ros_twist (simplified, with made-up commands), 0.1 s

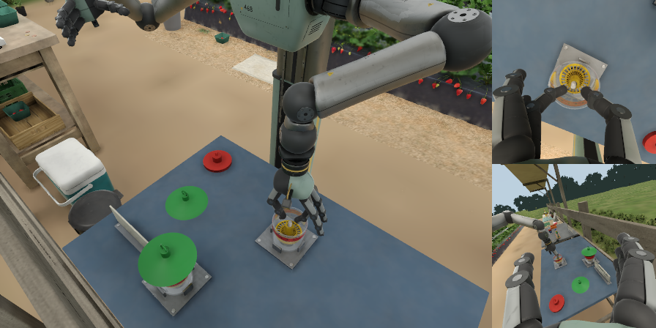R 560 -173 462, 29 95 -7, 94 -30 -14, 126, tips 0 -75 145, 23 74 147, 0 74 147, -23 74 147. L 481 398 110, 12 11 -99, 38 -92 -6, 20, tips 0 20 144, 23 -79 145, 0 -18 146, -23 -79 145. Camera 871 627 748, -50 -49 -72, -68 73 -2

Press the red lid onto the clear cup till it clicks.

right_twist: {linear: {x: 0.000, y: 0.000, z: 0.000}, angular: {x: 0.00, y: 0.00, z: 0.00}}
right_gripper: {position: 0.126}
right_thumb: {thumb_x: 0.000, thumb_y: 0.000, thumb_z: 0.000}
right_index: {index_x: 0.000, index_y: 0.000, index_z: 0.000}
right_middle: {middle_x: 0.000, middle_y: 0.000, middle_z: 0.000}
right_ring: {ring_x: 0.000, ring_y: 0.000, ring_z: 0.000}
left_twist: {linear: {x: -0.033, y: -0.166, z: 0.038}, angular: {x: -0.03, y: -0.11, z: -0.24}}
left_gripper: {position: 0.039}
left_thumb: {thumb_x: 0.000, thumb_y: 0.039, thumb_z: 0.000}
left_index: {index_x: 0.000, index_y: -0.038, index_z: -0.028}
left_middle: {middle_x: 0.000, middle_y: -0.037, middle_z: 0.000}
left_ring: {ring_x: 0.000, ring_y: -0.041, ring_z: -0.028}
